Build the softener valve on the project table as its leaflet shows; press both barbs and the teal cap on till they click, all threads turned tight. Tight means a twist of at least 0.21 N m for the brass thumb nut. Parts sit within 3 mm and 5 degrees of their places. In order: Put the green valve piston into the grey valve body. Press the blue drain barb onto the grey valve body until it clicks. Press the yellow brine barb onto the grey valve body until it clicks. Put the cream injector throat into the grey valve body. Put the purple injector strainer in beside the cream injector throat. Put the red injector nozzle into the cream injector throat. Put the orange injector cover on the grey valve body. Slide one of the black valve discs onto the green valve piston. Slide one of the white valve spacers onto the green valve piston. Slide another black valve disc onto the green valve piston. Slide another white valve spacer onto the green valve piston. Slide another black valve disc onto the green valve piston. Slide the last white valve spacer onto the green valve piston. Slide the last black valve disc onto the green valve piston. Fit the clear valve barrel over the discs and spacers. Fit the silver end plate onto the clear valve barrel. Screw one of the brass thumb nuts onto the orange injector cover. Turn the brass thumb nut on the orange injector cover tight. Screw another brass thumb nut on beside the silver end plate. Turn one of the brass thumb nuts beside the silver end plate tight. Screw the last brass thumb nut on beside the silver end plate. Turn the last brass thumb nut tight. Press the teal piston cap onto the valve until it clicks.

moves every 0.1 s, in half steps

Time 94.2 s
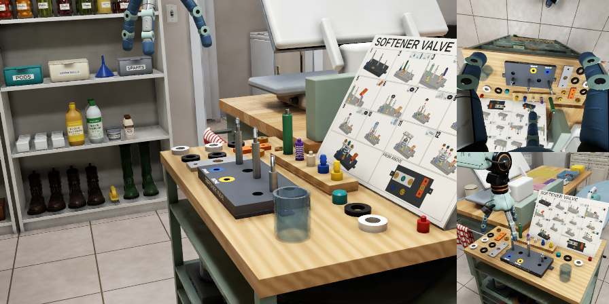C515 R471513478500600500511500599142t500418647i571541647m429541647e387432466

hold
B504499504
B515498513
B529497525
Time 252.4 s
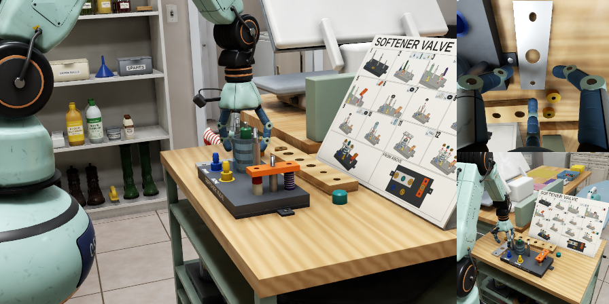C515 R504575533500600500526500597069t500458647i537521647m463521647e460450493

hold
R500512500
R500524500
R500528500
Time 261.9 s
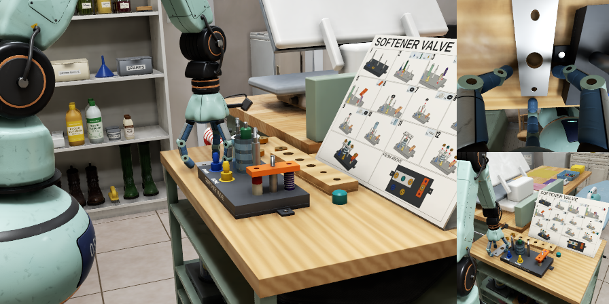C515 R486580529500600499474499403068t500457647i536520647m463521647e455446493

R498506498502500500500
R500504498502500500500
Ri502503501
Ri503504501
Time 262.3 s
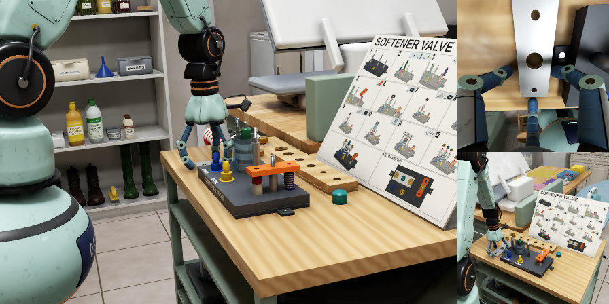C515 R486581529501600499474500403067t500457647i535519646m463521647e455446493

Rt500507500i496500501m506497500
Rt500512500i495499500m511494500
Rt500508500i498501500m507496500
Rt500503498i493497498m506497498
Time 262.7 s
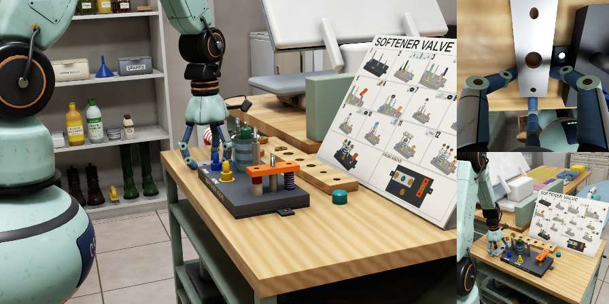C515 R486581529500600500474500403056t500465647i533518647m469518647e455446493

Rt500510495i482490493m515491493
Rt500519492i472484487m525486488
R500498500t500520492i474484487
R500484500
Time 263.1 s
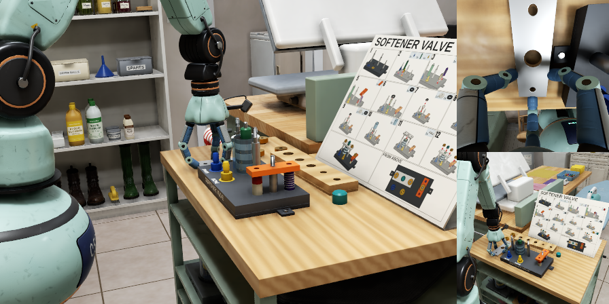C515 R486581528500600500474500403050t500466645i529517645m472515645e455446493

R500466500i476484488
R500442502
R500420500
R500402500
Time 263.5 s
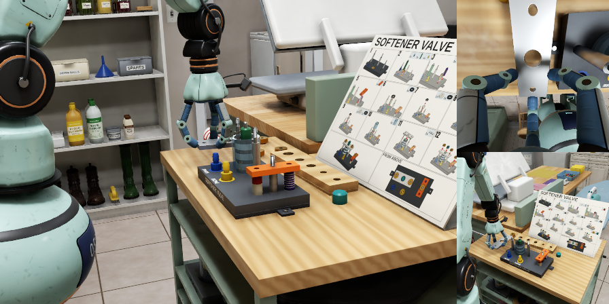C515 R486566529500600500474500403050t500466645i529517645m472515645e449440487

R500398500500498500500
R502408498500490500500
R504426494500478500500i476483488
R510454484500464500500
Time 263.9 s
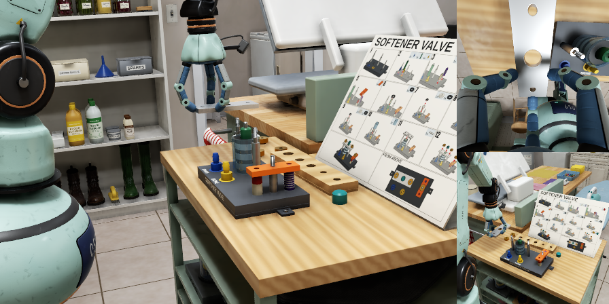C515 R487548528500600501486501401050t500466645i529516645m473515645e439434477

R519480471500452498500
R527494457500442498500
R534498447500434498500i476482488m521488491
R534500445500432498500
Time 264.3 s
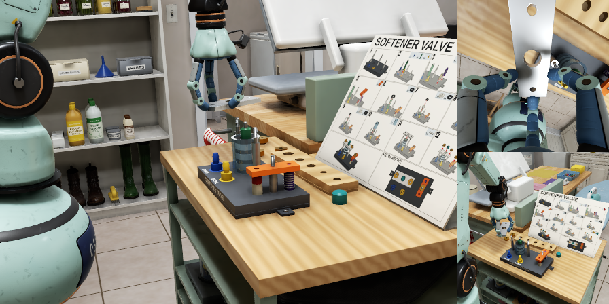C515 R493547518501600501530501405050t500466645i529516645m473515645e438433473

R534500445500430498500
R534500445502430498500
R534498445502430498500
R534498445502430498500
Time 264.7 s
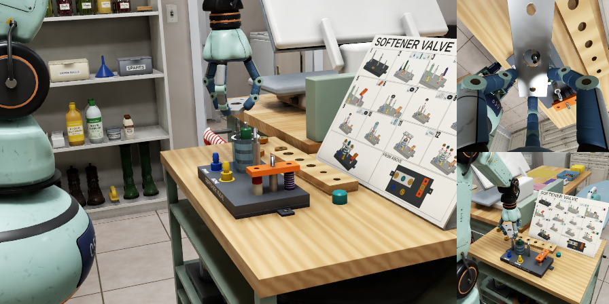C515 R500547506501600503574502433050t500466645i529516645m473515645e438433470

R534500445502430498500i477482488m520487491
R536502445502432498500
R534502447500440500500
R527504455500460500500
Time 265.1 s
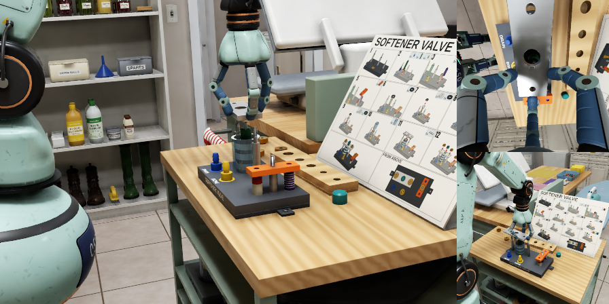C515 R507547494499600505596502474050t500466645i530515645m473515645e441433468

R521508467500478500500
R513508482
R504506492i477482488m519488492
hold
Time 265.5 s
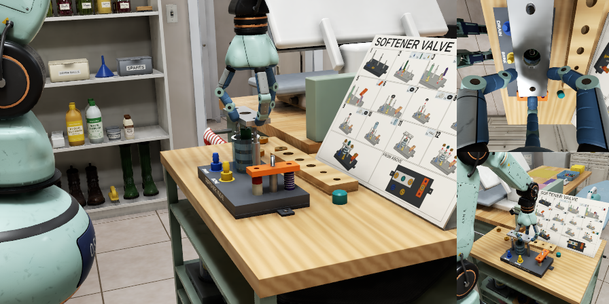C515 R509549491499600505598502479050t500465645i530515645m473515645e444434468

hold
hold
R500500502
R500502504498504500500t500521493m518487492
R500504504
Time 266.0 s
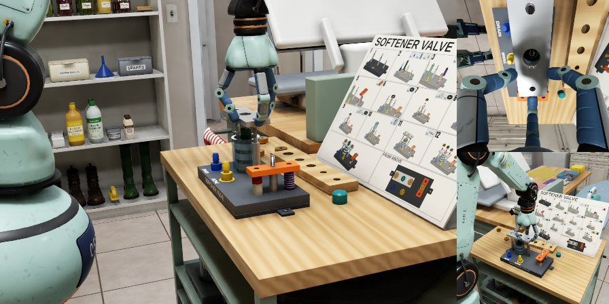C515 R509549491499600504597501478050t500465645i530515645m473514645e444434468

R500506502500502500500
R500508500
R500510500
R500510500
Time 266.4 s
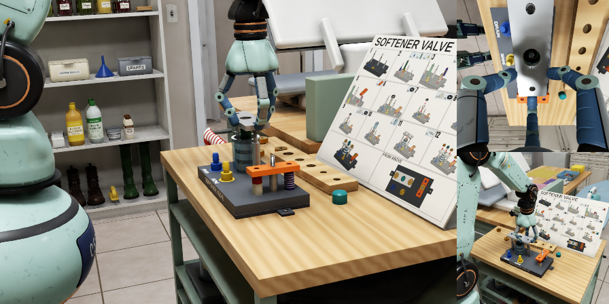C515 R509551491499600504597501477050t500465646i530515645m473514645e445435468

R500508500t500522492i477481488m517488493
R498508500
R498510500
R500510500
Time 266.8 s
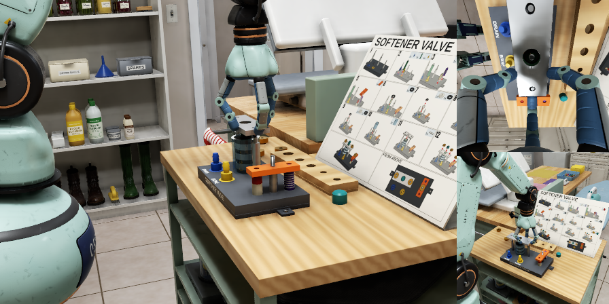C515 R509553491499600504597501477050t500465646i530514645m473514645e446435469

R500510500
R500510500
R500508500
R500508500
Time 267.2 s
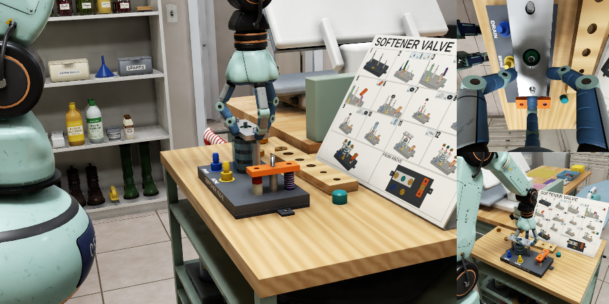C515 R509556491499600504597501477050t500465646i530514645m473514645e448436469

R500510500
R500510500
R500508502
R500508500t500523491i477481487m516488493
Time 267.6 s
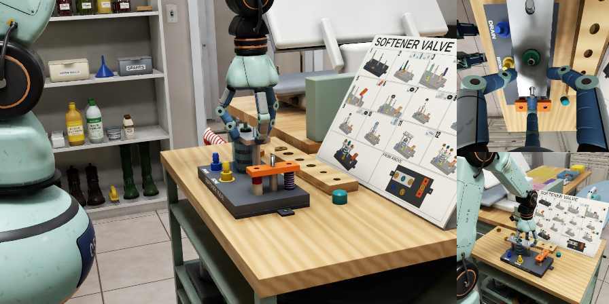C515 R509558491499600504597501477050t500465646i530514645m473514645e449437469

R500510500
R500500500
R500498500t500522492m515488493
hold
